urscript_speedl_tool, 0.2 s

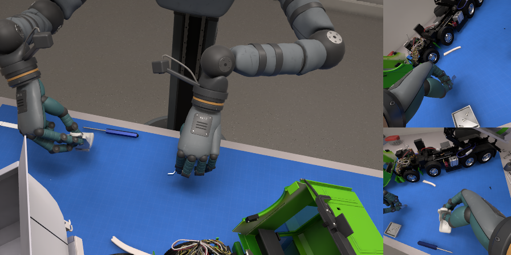R -170 650 515, 67 74 6, -20 26 -94, 0, tips 15 38 124, 25 51 126, 6 54 125, -10 42 56, -22 41 51. L 45 692 491, -7 100 1, 18 0 98, 0, tips 18 -44 123, 21 -55 126, 7 -51 124, -12 -47 121, -27 -49 109. Camera 747, 7 76 65, 100 -9 0

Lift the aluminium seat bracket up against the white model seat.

speedl(in_tool([0.000, 0.000, 0.000, 0.00, 0.00, 0.00]), a=5) # right
rq_move(255) # right
set_thumb([0.000, 0.000, 0.000]) # right
set_index([0.000, 0.000, 0.000]) # right
set_middle([0.000, 0.000, 0.000]) # right
set_ring([0.000, 0.000, 0.000]) # right
set_little([0.000, 0.000, 0.000]) # right
speedl(in_tool([0.000, 0.000, 0.000, 0.00, 0.00, 0.00]), a=5) # left
rq_move(255) # left
set_thumb([0.000, 0.000, 0.000]) # left
set_index([0.000, 0.000, 0.000]) # left
set_middle([-0.004, -0.007, 0.003]) # left
set_ring([0.000, 0.000, 0.000]) # left
set_little([0.000, 0.000, 0.000]) # left
